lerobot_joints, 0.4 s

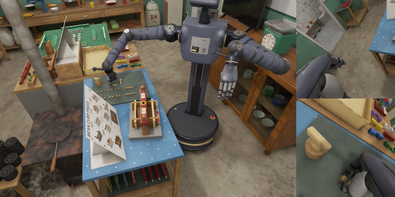R joints 59 82 -81 78 78 -91 152, 363 -633 27, 19 9 -98, -89 -41 -21, 2, tips 15 35 124, 16 59 125, 6 44 70, -10 40 62, -21 40 56. L joints 81 50 -58 118 63 -98 58, 520 200 297, 0 0 -100, -100 0 0, 96, tips 15 12 123, 21 -106 124, 4 -106 125, -13 -107 122, -28 -104 102. Torso joints 663. Base. Camera 1402 176 957, -68 -32 -65, -38 92 -5
{"right_j1.pos": 59.2, "right_j2.pos": 82.1, "right_j3.pos": -80.6, "right_j4.pos": 77.7, "right_j5.pos": 78.4, "right_j6.pos": -90.6, "right_j7.pos": 152.4, "right_grip.pos": 2, "right_thumb_x.pos": 14.9, "right_thumb_y.pos": 34.9, "right_thumb_z.pos": 123.6, "right_index_x.pos": 15.8, "right_index_y.pos": 59.0, "right_index_z.pos": 124.8, "right_middle_x.pos": 6.5, "right_middle_y.pos": 43.8, "right_middle_z.pos": 70.2, "right_ring_x.pos": -9.8, "right_ring_y.pos": 40.2, "right_ring_z.pos": 61.9, "right_little_x.pos": -20.9, "right_little_y.pos": 39.8, "right_little_z.pos": 55.8, "left_j1.pos": 81.1, "left_j2.pos": 50.0, "left_j3.pos": -57.7, "left_j4.pos": 118.4, "left_j5.pos": 63.0, "left_j6.pos": -98.0, "left_j7.pos": 58.4, "left_grip.pos": 100, "left_thumb_x.pos": 15.1, "left_thumb_y.pos": 12.0, "left_thumb_z.pos": 123.1, "left_index_x.pos": 21.1, "left_index_y.pos": -105.7, "left_index_z.pos": 124.2, "left_middle_x.pos": 4.0, "left_middle_y.pos": -106.2, "left_middle_z.pos": 125.3, "left_ring_x.pos": -12.5, "left_ring_y.pos": -106.9, "left_ring_z.pos": 121.6, "left_little_x.pos": -28.1, "left_little_y.pos": -104.4, "left_little_z.pos": 102.2, "t1.pos": 662.8, "forward.pos": 0.0, "left.pos": 0.0, "turn_left.pos": 0.0}

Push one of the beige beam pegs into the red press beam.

{"right_j1.pos": 61.7, "right_j2.pos": 83.9, "right_j3.pos": -78.3, "right_j4.pos": 81.4, "right_j5.pos": 77.3, "right_j6.pos": -95.1, "right_j7.pos": 151.0, "right_grip.pos": 0, "right_thumb_x.pos": 16.1, "right_thumb_y.pos": 47.4, "right_thumb_z.pos": 119.4, "right_index_x.pos": 17.6, "right_index_y.pos": 46.8, "right_index_z.pos": 120.2, "right_middle_x.pos": 6.5, "right_middle_y.pos": 43.9, "right_middle_z.pos": 65.5, "right_ring_x.pos": -9.7, "right_ring_y.pos": 41.1, "right_ring_z.pos": 57.6, "right_little_x.pos": -20.7, "right_little_y.pos": 39.6, "right_little_z.pos": 52.8, "left_j1.pos": 81.1, "left_j2.pos": 50.1, "left_j3.pos": -57.7, "left_j4.pos": 118.3, "left_j5.pos": 63.0, "left_j6.pos": -98.0, "left_j7.pos": 58.3, "left_grip.pos": 100, "left_thumb_x.pos": 15.1, "left_thumb_y.pos": 12.0, "left_thumb_z.pos": 123.1, "left_index_x.pos": 21.1, "left_index_y.pos": -105.7, "left_index_z.pos": 124.2, "left_middle_x.pos": 4.0, "left_middle_y.pos": -106.2, "left_middle_z.pos": 125.3, "left_ring_x.pos": -12.5, "left_ring_y.pos": -106.9, "left_ring_z.pos": 121.6, "left_little_x.pos": -28.1, "left_little_y.pos": -104.4, "left_little_z.pos": 102.2, "t1.pos": 662.8, "forward.pos": 0.0, "left.pos": 0.0, "turn_left.pos": 0.0}
